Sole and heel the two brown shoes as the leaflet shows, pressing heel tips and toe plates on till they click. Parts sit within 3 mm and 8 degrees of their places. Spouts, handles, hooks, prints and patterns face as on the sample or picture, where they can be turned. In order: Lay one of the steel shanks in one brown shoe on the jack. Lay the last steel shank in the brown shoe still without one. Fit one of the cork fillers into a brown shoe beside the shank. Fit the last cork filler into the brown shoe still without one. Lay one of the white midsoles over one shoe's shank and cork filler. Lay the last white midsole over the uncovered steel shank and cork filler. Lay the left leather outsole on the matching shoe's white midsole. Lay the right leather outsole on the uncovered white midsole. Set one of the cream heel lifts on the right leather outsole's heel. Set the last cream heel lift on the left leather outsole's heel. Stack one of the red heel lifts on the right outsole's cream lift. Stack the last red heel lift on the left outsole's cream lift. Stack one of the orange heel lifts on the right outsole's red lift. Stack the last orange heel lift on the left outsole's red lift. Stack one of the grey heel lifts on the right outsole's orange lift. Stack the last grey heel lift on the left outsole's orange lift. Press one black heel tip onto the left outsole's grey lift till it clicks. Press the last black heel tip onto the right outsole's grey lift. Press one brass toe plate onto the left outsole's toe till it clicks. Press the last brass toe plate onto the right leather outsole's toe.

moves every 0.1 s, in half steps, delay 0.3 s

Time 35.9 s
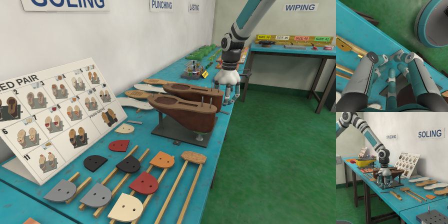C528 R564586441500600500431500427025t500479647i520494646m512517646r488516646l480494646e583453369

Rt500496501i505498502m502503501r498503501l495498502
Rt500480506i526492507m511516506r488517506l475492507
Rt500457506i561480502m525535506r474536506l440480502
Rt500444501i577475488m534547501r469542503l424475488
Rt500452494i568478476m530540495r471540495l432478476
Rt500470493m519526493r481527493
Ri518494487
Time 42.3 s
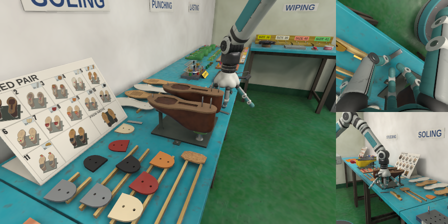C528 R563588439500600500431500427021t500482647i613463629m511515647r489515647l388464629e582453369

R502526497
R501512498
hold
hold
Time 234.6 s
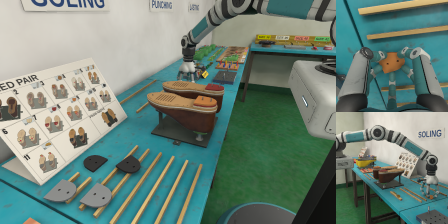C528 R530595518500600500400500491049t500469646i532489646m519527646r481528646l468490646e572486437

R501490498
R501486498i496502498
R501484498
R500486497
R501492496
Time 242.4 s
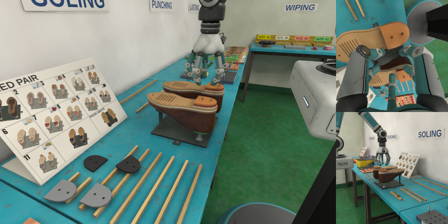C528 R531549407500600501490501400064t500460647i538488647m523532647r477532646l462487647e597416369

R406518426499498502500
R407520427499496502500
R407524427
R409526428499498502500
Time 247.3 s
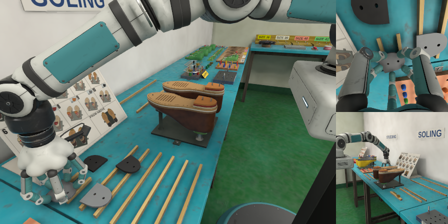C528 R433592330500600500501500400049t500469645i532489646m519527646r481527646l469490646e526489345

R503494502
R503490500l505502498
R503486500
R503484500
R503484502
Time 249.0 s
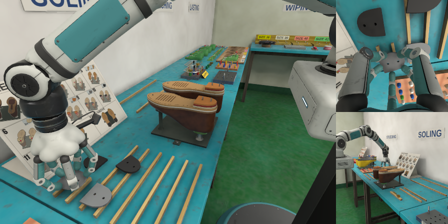C528 R440586333499600500500500400049t500469645i531489646m519527646r481527646l469490646e530472348

R595452553501502498500
R597452554501504498500
R597452554
R594450554
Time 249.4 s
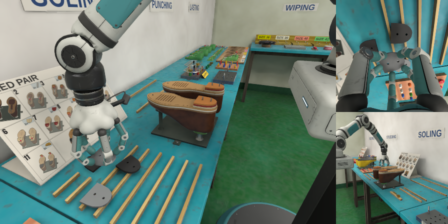C528 R460576345499600499498499400049t500469645i531489646m519527646r481527646l469490646e541450353

R594452554501502498500
R595452553
R595452553500502497500
R595452553500502497500
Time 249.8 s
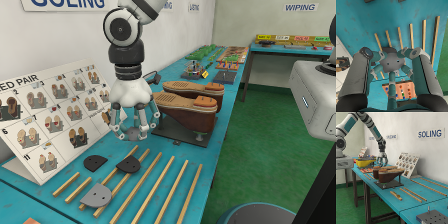C528 R480566356499600500497500400049t500469645i531489646m519527646r481527646l469490646e556434359

R594454554501502498500
R594460554501502498500
R594468554
R587478550501502498500
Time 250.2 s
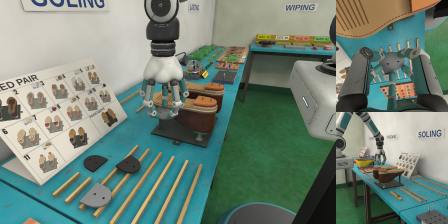C528 R500556368499600499495499400049t500469645i531489646m519527646r481527646l469490646e575423363

R578488545501502498500
R562496537
R549502527500502497500
R532504518
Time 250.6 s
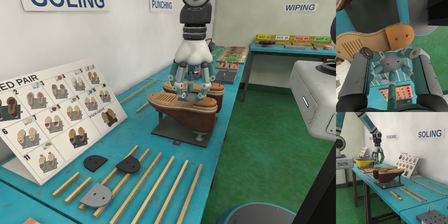C528 R519549379499600500493500400049t500469645i531489646m519527646r481527646l469490646e593417364

R518504513
hold
hold
hold
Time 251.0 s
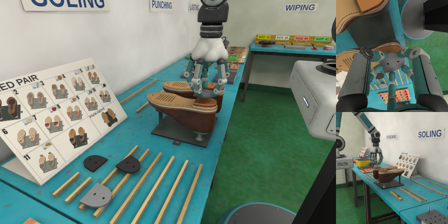C528 R530549385500600499492499400049t500469645i531489646m519527646r481527646l469490646e600416364

hold
hold
R502502501
R502506501
R503510500
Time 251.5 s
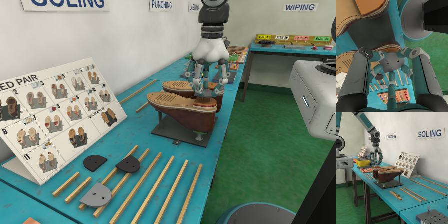C528 R531549385501600500492500400049t500469645i531489646m519527646r481527646l469490646e600416364

R503512500
R502512501
R502512501
R502512501502502501500
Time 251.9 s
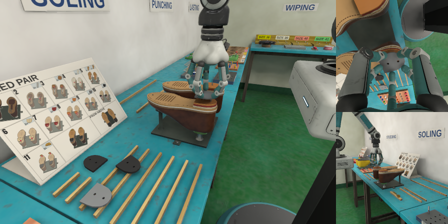C528 R531551385501600500492500400049t500469645i531489646m519527646r481527646l469490646e599416364

R503512502
R503508502
R502504501
hold
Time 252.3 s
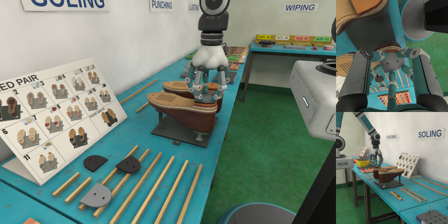C528 R531554385500600500492500400049t500469645i531489646m519527646r481527646l469490646e596416365

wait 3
Rt500499500i498502499m500498499r500499499l503501499
Rt500496501i502500500m502502500r498502500l498500500
Rt500493501i505499501m504504501r496504501l495499501
Rr496505501l494498501
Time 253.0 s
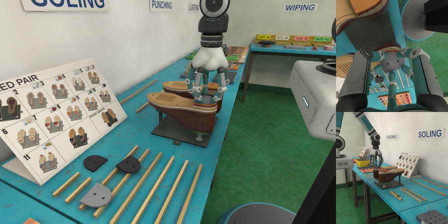C528 R531555385500600501491501400049t500469646i531489646m519527646r481527646l469490646e595416365

Ri505499501l494498501
Ri502500500
Rl499500500
hold
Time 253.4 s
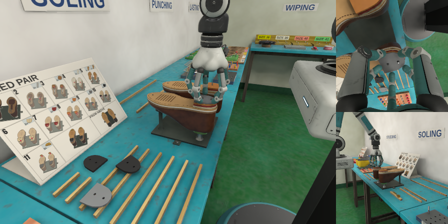C528 R531555385500600501491501400058t500463646i535488647m522530646r478530647l466489647e595416365

hold
R500490500
R496482495t500498500i502499500m501502500r499501500l499500500
R478476482
R460476467
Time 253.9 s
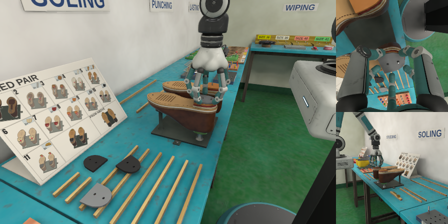C528 R531555385500600501491501400061t500462647i537488647m522531647r477532647l463488647e595416365

R435490449
R420510436
R410528429
R410538429
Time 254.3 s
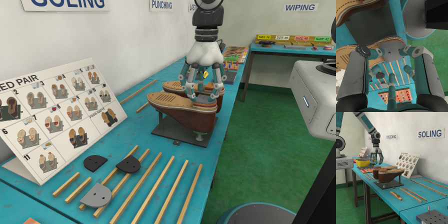C528 R524550380500600501491501400064t500460647i538487647m523532647r476532647l462488647e596416364

R410544429498502503500
R410546429
R412548430
R413548429
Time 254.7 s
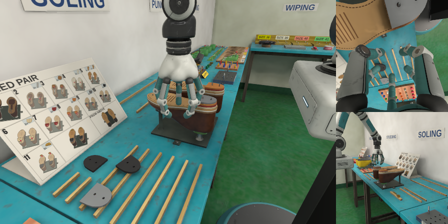C528 R505557365501600501491501400065t500460647i539487647m523533647r476532647l462488647e579421362

R413546429
R410546429
R410546429499502502500
R414546432
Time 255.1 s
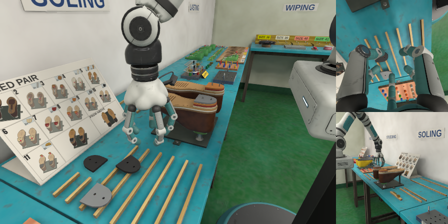C528 R486568349500600501491501400065t500460647i539487647m523533647r476533647l462488647e560432356

R420542436
R430536446
R453524462
R475514480
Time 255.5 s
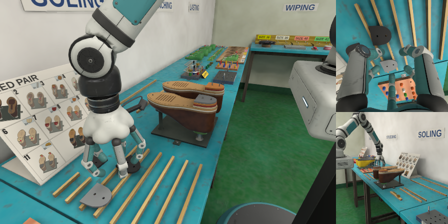C528 R466578334501600501490501401065t500460647i539487647m523533647r476533647l462488647e545447348

R490504493
R498500499
hold
hold
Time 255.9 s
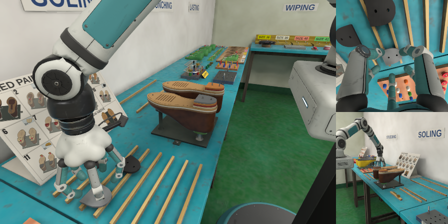C528 R457583326500600500490500401065t500460647i539487647m523533647r476533647l462488647e537458344

hold
R502504501
R502512501
R503526500
R503536500
R503536500
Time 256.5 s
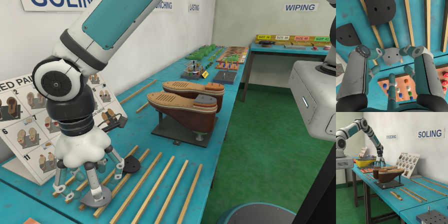C528 R457583326500600500490500401065t500460647i539487647m523533647r476533647l462488647e537459344

R502526501
R502514501
R502504501
hold
